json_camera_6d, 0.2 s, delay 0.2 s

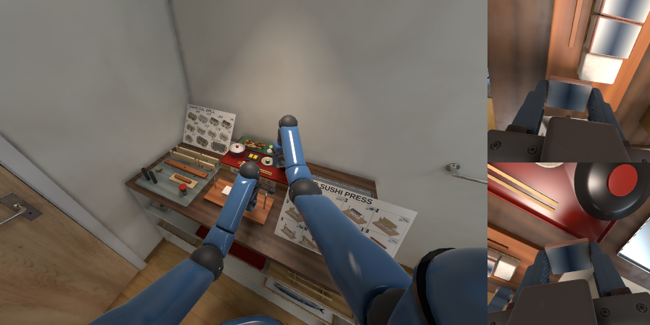R 191 2 845, 0 75 66, 97 -17 19, 53. L 35 191 760, 6 71 71, 44 -65 62, 54. Base. Head -9 41. Camera 1569, 0 -75 -66
{"right": {"position": [0.191, 0.002, 0.845], "rotation": [-0.250, -0.638, 0.729, 0.968, -0.165, 0.188], "gripper": 0.053}, "left": {"position": [0.035, 0.191, 0.760], "rotation": [-0.898, -0.273, 0.344, 0.436, -0.654, 0.618], "gripper": 0.054}, "base": [0.000, 0.000, 0.000], "head": [-0.155, 0.711]}

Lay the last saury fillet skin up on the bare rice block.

{"right": {"position": [0.190, 0.002, 0.845], "rotation": [-0.250, -0.636, 0.730, 0.968, -0.166, 0.187], "gripper": 0.052}, "left": {"position": [0.034, 0.165, 0.808], "rotation": [-0.899, -0.292, 0.325, 0.437, -0.597, 0.673], "gripper": 0.053}, "base": [0.000, 0.000, 0.000], "head": [-0.155, 0.711]}
